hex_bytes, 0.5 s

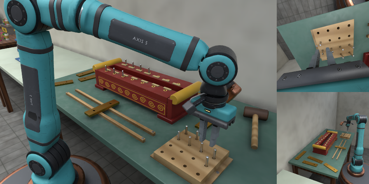R 186 400 502, 0 100 1, -69 -1 72, 22. Camera 1280, -1 43 90, 100 3 0

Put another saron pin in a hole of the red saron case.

8107E7A25800800800CD9
